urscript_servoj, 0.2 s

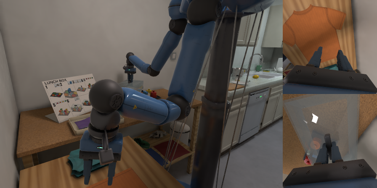R joints 51 27 84 0 -112 59, 401 -608 192, -1 0 -100, 94 -33 -1, 15. L joints 46 15 102 5 -111 -128, 404 529 184, 12 1 -99, 99 10 12, 47. Torso joints 824. Base. Camera 300 868 516, 0 -96 -29, -100 0 2
servoj([0.8831, 0.4755, 1.4730, -0.0041, -1.9540, 1.0225]) # right
rq_move(213) # right
servoj([0.8093, 0.2575, 1.7754, 0.0864, -1.9364, -2.2425]) # left
rq_move(127) # left
set_torso([0.824])
set_base([0.000, 0.000, 0.0000])

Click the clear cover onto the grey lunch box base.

servoj([0.9203, 0.4670, 1.4893, -0.0039, -1.9620, 1.0812]) # right
rq_move(255) # right
